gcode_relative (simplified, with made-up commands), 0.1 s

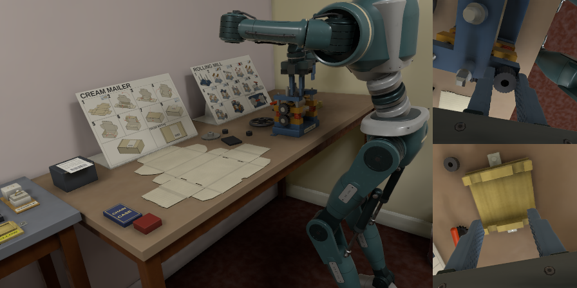R 449 -319 162, 0 0 -100, -100 0 0, 54. L 282 60 179, 0 0 -100, -100 -6 0, 25. Base. Camera -399 1211 471, 67 -66 -34, -73 -68 -10

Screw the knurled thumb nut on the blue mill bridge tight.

T2 G91 G1 X0.0 Y0.0 Z0.0 A0.1 B-0.1 C12.7 S40.5
